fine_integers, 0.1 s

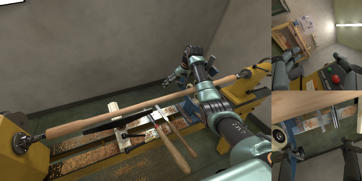R 612 -433 1108, 8 13 -99, 18 97 15, 126, tips 0 -73 147, 12 74 147, -12 74 147. L 70 593 1053, 13 96 26, 38 -29 88, 90, tips 0 54 146, 12 -53 146, -12 -52 147. Base. Head -17 46. Camera 134 -24 1658, 66 -21 -72, -29 -96 0
61151,-43263,110784,2857,30533,2158,12610,0,-7307,14658,1152,7367,14692,-1152,7378,14707,6987,59259,105267,-5016,-17100,-22958,8951,0,5380,14560,1152,-5333,14643,-1151,-5230,14687,0,0,0,-2989,8006

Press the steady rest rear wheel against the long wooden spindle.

60597,-43391,110845,3130,30542,2142,12573,0,-7478,14623,1152,7361,14697,-1151,7371,14712,6686,59275,105276,-4987,-17113,-22971,8977,0,5431,14560,1152,-5251,14648,-1152,-5217,14712,-13,-1,0,-2994,8003
